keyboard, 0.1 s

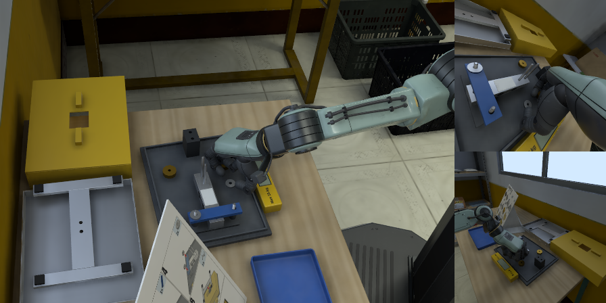R 79 929 758, 0 100 0, -76 0 65, 17, tips 23 31 129, 23 81 131, 8 52 89, -13 49 79. Base. Camera 951, 6 74 67, 100 -8 0

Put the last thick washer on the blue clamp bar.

> d1 f5
